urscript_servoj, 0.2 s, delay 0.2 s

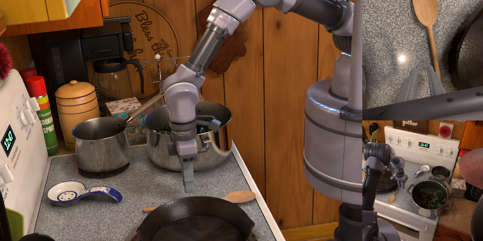R joints -57 54 88 -11 44 1, 312 441 46, 0 0 -100, -71 70 0, 22. Torso joints 282. Camera -388 1292 716, 58 -71 -40, -79 -61 -8
servoj([-1.0028, 0.9461, 1.5372, -0.1990, 0.7620, 0.0152])
rq_move(205)
set_torso([0.282])

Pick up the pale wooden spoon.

servoj([-1.0763, 0.9544, 1.5870, -0.1799, 0.6935, 0.0986])
